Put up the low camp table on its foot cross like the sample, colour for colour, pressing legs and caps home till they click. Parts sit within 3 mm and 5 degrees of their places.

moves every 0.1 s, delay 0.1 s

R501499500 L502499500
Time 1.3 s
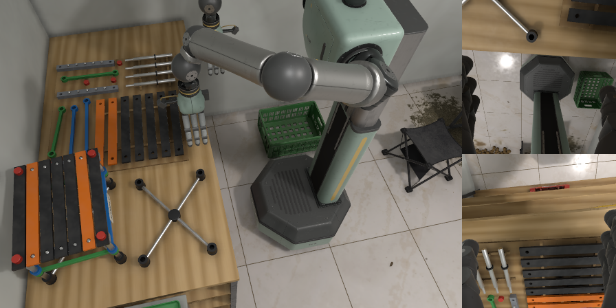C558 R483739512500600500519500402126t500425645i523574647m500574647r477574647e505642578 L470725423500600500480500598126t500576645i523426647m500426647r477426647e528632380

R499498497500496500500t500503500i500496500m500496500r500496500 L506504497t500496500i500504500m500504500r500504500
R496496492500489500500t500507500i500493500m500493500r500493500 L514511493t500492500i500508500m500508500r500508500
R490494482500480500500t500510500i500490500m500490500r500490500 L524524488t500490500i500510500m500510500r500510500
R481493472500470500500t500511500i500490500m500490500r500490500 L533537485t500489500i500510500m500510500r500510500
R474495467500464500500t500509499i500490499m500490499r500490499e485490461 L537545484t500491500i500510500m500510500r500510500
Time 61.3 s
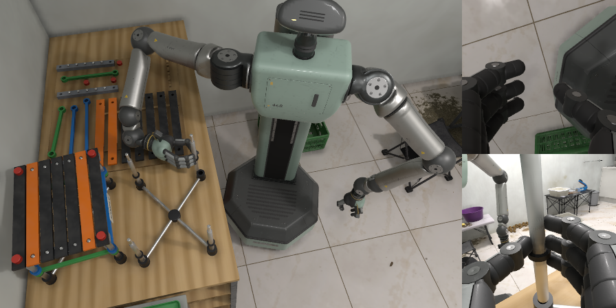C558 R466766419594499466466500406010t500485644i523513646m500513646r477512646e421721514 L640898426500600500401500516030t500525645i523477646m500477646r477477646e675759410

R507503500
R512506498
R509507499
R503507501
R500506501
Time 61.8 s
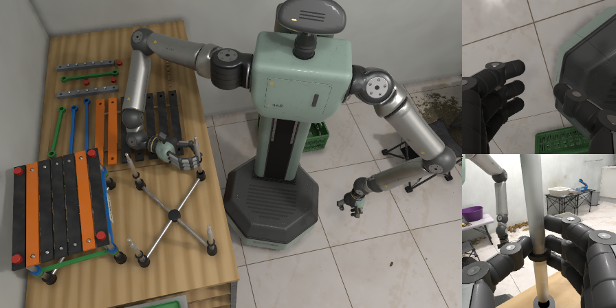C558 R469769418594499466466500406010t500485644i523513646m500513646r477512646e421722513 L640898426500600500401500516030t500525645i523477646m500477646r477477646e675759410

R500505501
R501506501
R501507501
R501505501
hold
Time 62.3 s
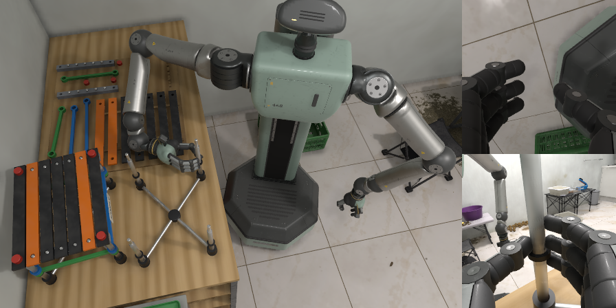C558 R469772418594499466466500406010t500485644i523513646m500513646r477512646e420722511 L640898426500600500401500516030t500525645i523477646m500477646r477477646e675759410

hold
hold
R500506501
R500513501
R500514501
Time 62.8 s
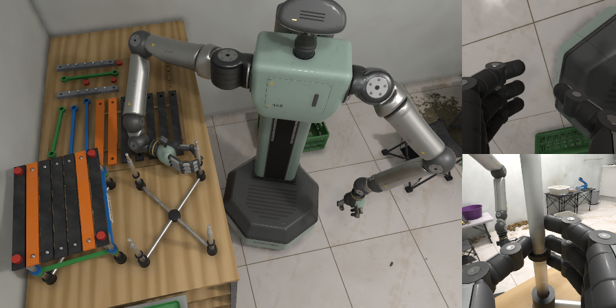C558 R469776418594499466466500406010t500485644i523513646m500513646r477512646e419722509 L640898426500600500401500516030t500525645i523477646m500477646r477477646e675759410

R500510501500500501500
R501507501501500502500
R501507501
R500508501502500502500
R499509501502501503500t500528484i500485493r500484493 L500500500
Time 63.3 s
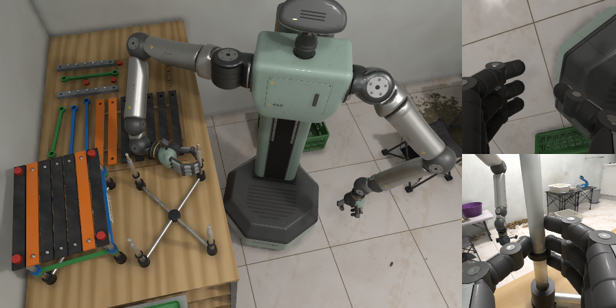C558 R470778418594501467467499406010t500485644i523513646m500513646r477513646e418722507 L640898426500600499401500516030t500525645i523477646m500477646r477477646e675759410

R499509501
hold
hold
R499505501501500500500t500515493i500492497m500492497r500492497
R500501501500500500500t500499500i500499500m500499500r500499500
Ri500501500m500501500r500501500
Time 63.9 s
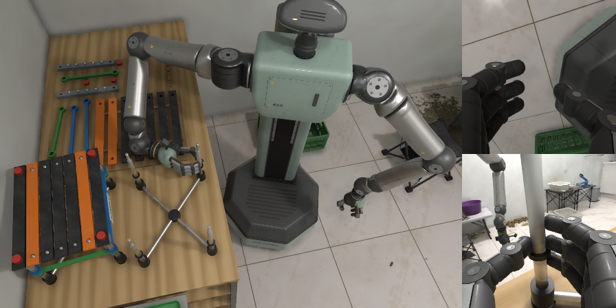C558 R469778418594501466466499406010t500485644i523513646m500513646r477513646e418722508 L640898426500600500401500516030t500525645i523477646m500477646r477477646e675759410

R501501501
Rt500500499i500501500m500501500r500501500
R499500502t500499500i500501500m500501500r500501500
R490499505t500495500i500505500m500505500r500505500
R478499509499500501500t500490501i500510500m500511500r500511500
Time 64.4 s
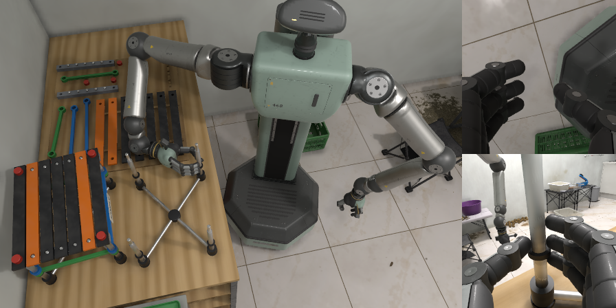C558 R468778418594501466466499406016t500482644i523516646m500516647r477516647e418721508 L640898426500600500401500516030t500525645i523477646m500477646r477477646e675759410

R464498514496500507500t500489501r500510500
R454497518492499513500t500493500m500507500
R451496519489497519500t500497500m500502500e496471492
R453494517486496522500r500501500
R455493516486495523500
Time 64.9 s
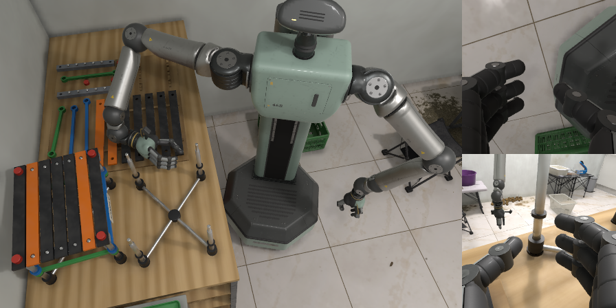C558 R444777427592520466471475407034t500473645i523525646m500525647r477525647e417708506 L640898426500600500401500516030t500525645i523477646m500477646r477477646e675759410

R457494515487494522500
R458495515488493521500
R458496515489492521500e498474479
R458496515489491520500
R455497516489490521500
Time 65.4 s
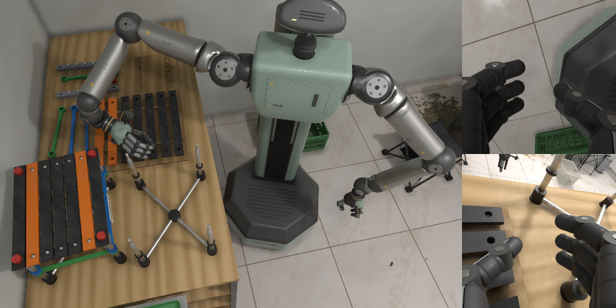C558 R420776435583547469497448414034t500473645i523525646m500525647r477525647e416692497 L640898426500600500401500516030t500525645i523477646m500477646r477477646e675759410

R450498518489488523500e501475475
R447498519490486523500
R446499520490485524500
R444499520491484524500
R444500521492483524500
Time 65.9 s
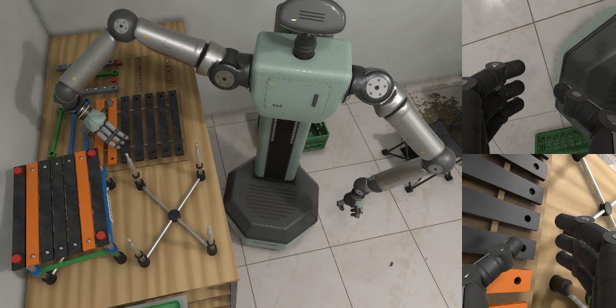C558 R391777445563573475541441431034t500473645i523525646m500525647r477525647e417681483 L640898426500600500401500516030t500525645i523477646m500477646r477477646e675759410

R444501521493482523500
R445502520495481522500
R444503521496480522500
R444504521497480522500
R445505521499479522500
